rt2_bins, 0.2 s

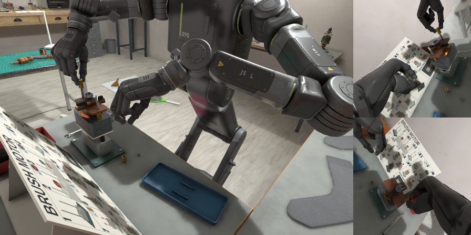R 449 -118 1051, -1 -1 -100, 87 49 -1, 3, tips 15 33 124, 16 57 126, 7 45 65, -10 42 58, -21 41 52. L 438 103 1017, 25 -17 -95, -78 55 -30, 4, tips 15 -37 125, 24 -57 125, 6 -56 125, -10 -40 66, -21 -39 60. Base. Camera 694 490 1303, -64 -56 -52, -69 72 6

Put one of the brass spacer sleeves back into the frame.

0 129 127 118 128 128 128 255 128 128 128 128 128 128 128 128 128 128 128 128 128 128 128 128 128 128 128 128 128 244 128 128 128 128 128 128 128 128 128 128 128 128 128 128 128 128 128 128
